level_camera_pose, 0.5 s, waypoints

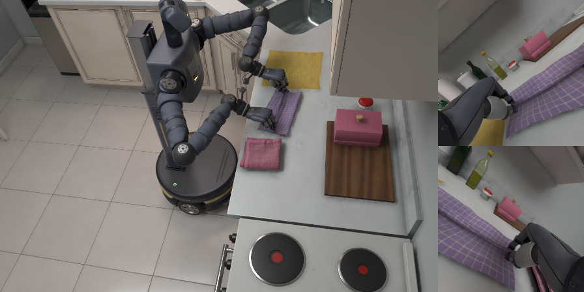R 96 1266 1140, 47 87 -17, 82 -49 -29, 0, tips 14 38 125, 17 51 125, 6 45 63, -10 43 56, -22 42 51. L 170 1263 1355, 47 87 -16, -82 49 29, 0, tips 15 -39 126, 16 -54 126, 7 -45 63, -10 -43 56, -22 -42 51. Base. Camera 2196, -9 77 64, 99 11 0
R524816535547587483582451471000t500500500i500500500m500500500r500500500l500500500 L543816589547587484418549529000t500500500i500500500m500500500r500500500l500500500 B500500500

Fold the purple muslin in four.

Rt503524490i503477489 Lt503474489i505525489m500500501 B500500499
